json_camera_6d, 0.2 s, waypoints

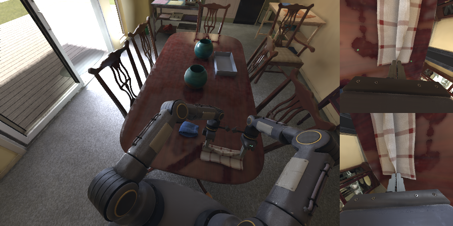R 432 248 828, -12 90 42, 24 -39 89, 2. L 229 205 862, -12 90 42, -23 38 -89, 2. Base. Camera 1576, 0 -63 -78
{"right": {"position": [0.432, 0.248, 0.828], "rotation": [-0.965, -0.205, 0.166, 0.236, -0.389, 0.890], "gripper": 0.002}, "left": {"position": [0.229, 0.205, 0.862], "rotation": [0.965, 0.207, -0.163, -0.233, 0.385, -0.893], "gripper": 0.002}, "base": [0.000, 0.000, 0.000]}

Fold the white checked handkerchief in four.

{"right": {"position": [0.436, 0.246, 0.848], "rotation": [-0.965, -0.202, 0.168, 0.232, -0.356, 0.905], "gripper": 0.000}, "left": {"position": [0.232, 0.203, 0.884], "rotation": [0.967, 0.146, -0.207, -0.246, 0.351, -0.903], "gripper": 0.005}, "base": [0.000, 0.000, 0.000]}
